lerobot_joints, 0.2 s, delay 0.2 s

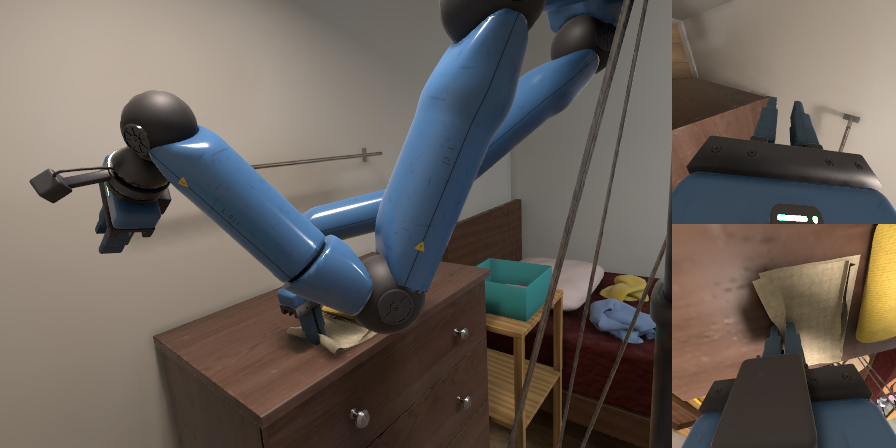R joints -53 48 35 -6 -90 52, 446 229 204, 0 -17 -99, 2 -99 17, 9. L joints 52 18 122 35 -94 -130, 493 543 478, 81 12 -58, 59 -15 79, 22. Torso joints 813. Base. Camera -111 684 558, 70 -69 -18, -71 -70 -10
{"right_j1.pos": -52.8, "right_j2.pos": 47.9, "right_j3.pos": 34.8, "right_j4.pos": -5.9, "right_j5.pos": -90.4, "right_j6.pos": 51.7, "right_grip.pos": 10, "left_j1.pos": 52.2, "left_j2.pos": 18.5, "left_j3.pos": 122.1, "left_j4.pos": 34.7, "left_j5.pos": -94.2, "left_j6.pos": -129.8, "left_grip.pos": 23, "t1.pos": 813.1, "forward.pos": 0.0, "left.pos": 0.0, "turn_left.pos": 0.0}

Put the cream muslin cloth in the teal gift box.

{"right_j1.pos": -52.8, "right_j2.pos": 46.9, "right_j3.pos": 39.2, "right_j4.pos": -6.0, "right_j5.pos": -94.1, "right_j6.pos": 51.4, "right_grip.pos": 5, "left_j1.pos": 52.3, "left_j2.pos": 18.5, "left_j3.pos": 122.1, "left_j4.pos": 34.8, "left_j5.pos": -94.2, "left_j6.pos": -129.8, "left_grip.pos": 23, "t1.pos": 813.1, "forward.pos": 0.0, "left.pos": -0.1, "turn_left.pos": 0.0}
